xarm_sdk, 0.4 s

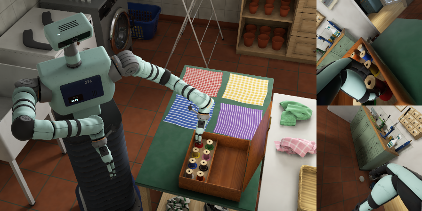R 404 5 270, 0 0 -100, 100 0 0, 81, tips 13 -10 103, 18 89 104, 3 90 105. L 289 503 89, 0 0 -100, -82 58 0, 25, tips 13 -19 104, 17 -57 105, 3 -56 106. Base. Camera 1386 -110 1550, -68 25 -69, 39 92 -5
right.set_servo_cartesian([404.1, 4.5, 270.2, -179.9, 0.1, 90.1])
right.set_gripper_position(850)
right.move_thumb(12.6, -10.4, 103.3)
right.move_index(17.8, 89.0, 104.3)
right.move_middle(3.4, 89.6, 105.3)
left.set_servo_cartesian([289.0, 502.7, 89.3, -179.9, -0.1, -125.4])
left.set_gripper_position(263)
left.move_thumb(12.6, -19.3, 104.0)
left.move_index(17.3, -57.5, 104.9)
left.move_middle(3.0, -56.3, 105.5)
base.move(0.0, 0.0, 0.0)

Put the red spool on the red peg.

right.set_servo_cartesian([404.0, 4.5, 270.2, -179.9, 0.1, 90.1])
left.set_servo_cartesian([288.4, 503.3, 78.3, -179.9, -0.1, -125.4])
left.set_gripper_position(106)
left.move_thumb(13.7, -29.7, 101.7)
left.move_index(17.7, -51.7, 104.0)
left.move_middle(3.3, -52.5, 104.4)
